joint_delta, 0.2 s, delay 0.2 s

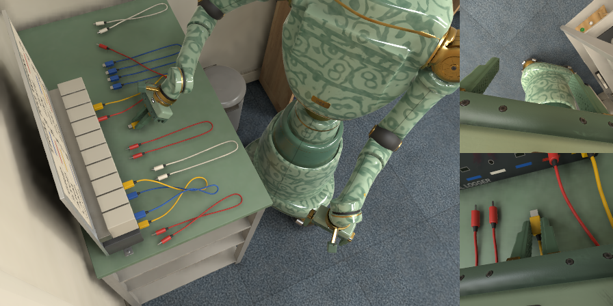R joints -5 42 -6 107 22 -73 80, 443 -472 856, 59 -40 -70, -56 -83 0, 15. L joints 17 -4 -3 90 42 -128 49, 431 198 789, 0 0 -100, 0 -100 0, 110. Torso joints 383. Base. Camera 934 40 2041, -42 -16 -89, -50 87 8

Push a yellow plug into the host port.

R490506515529521473502485 L500500500501500499500500 B500500500
